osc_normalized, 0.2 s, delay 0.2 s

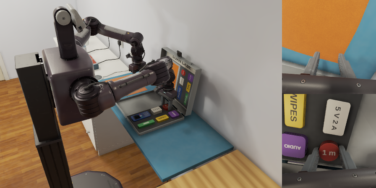R 561 11 852, 0 0 -100, -30 95 0, 43. L 506 304 894, 0 0 -100, 96 27 0, 40. Base. Camera -62 -966 1700, 35 75 -55, 91 -42 0

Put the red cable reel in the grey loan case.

[-0.004, -0.002, -0.008, 0.000, 0.000, 0.000, 0.41, 0.000, 0.000, 0.000, 0.000, 0.000, 0.000, 0.27, 0.000, 0.000, 0.000]
